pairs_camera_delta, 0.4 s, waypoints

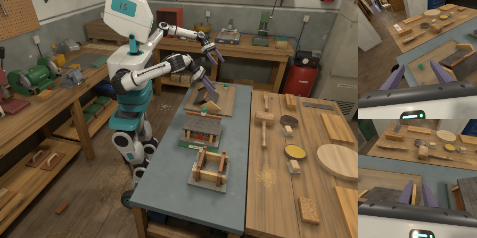R 227 -194 1482, 68 69 24, -29 56 -77, 32. L 321 -451 1777, 58 81 -5, -67 44 -61, 89. Base. Camera 881, 1 -81 -59

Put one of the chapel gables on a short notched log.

R: position x=+7 y=+65 z=+50 rotation rx=+0.0 ry=-0.6 rz=-0.5 | L: position x=+0 y=+0 z=+0
